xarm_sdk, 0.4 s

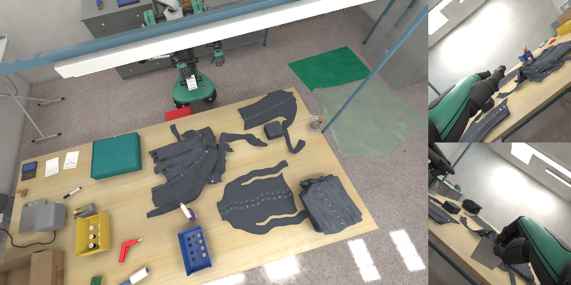R 583 -13 227, 65 22 -73, 69 23 69, 0, tips 14 43 124, 20 54 125, 3 53 124, -12 49 121, -27 52 110. L 571 235 238, 58 -11 -80, -79 14 -59, 0, tips 64 -96 80, 23 -80 105, 5 -84 111, -13 -78 105, -31 -68 91. Base. Camera 1833 -34 1450, -44 4 -90, 26 96 -8
right.set_servo_cartesian([583.1, -13.0, 226.9, 136.6, 0.2, 108.6])
right.set_gripper_position(0)
right.move_thumb(14.5, 43.0, 123.6)
right.move_index(20.4, 54.2, 124.6)
right.move_middle(3.3, 53.2, 123.9)
right.move_ring(-12.2, 48.8, 121.1)
right.move_little(-27.2, 51.8, 109.6)
left.set_servo_cartesian([571.4, 235.2, 237.6, -143.5, -0.5, -100.2])
left.set_gripper_position(0)
left.move_thumb(64.2, -95.5, 80.1)
left.move_index(23.3, -80.1, 105.1)
left.move_middle(5.0, -84.1, 110.7)
left.move_ring(-13.5, -78.0, 105.3)
left.move_little(-31.4, -68.3, 91.1)
base.move(0.0, 0.0, 0.0)

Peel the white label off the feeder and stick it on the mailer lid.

right.set_servo_cartesian([582.9, -13.3, 227.1, 136.6, 0.2, 108.7])
right.move_thumb(14.6, 53.4, 119.6)
right.move_index(20.4, 46.6, 121.8)
right.move_middle(4.1, 46.9, 120.5)
right.move_ring(-12.2, 49.6, 121.1)
right.move_little(-27.3, 52.5, 109.6)
left.set_servo_cartesian([571.3, 235.0, 237.8, -143.5, -0.5, -100.2])
left.move_thumb(64.3, -95.4, 80.1)
left.move_index(23.3, -80.2, 105.1)
left.move_ring(-13.5, -77.9, 105.3)
left.move_little(-31.4, -68.4, 91.1)
base.move(0.0, -111.1, -0.1)
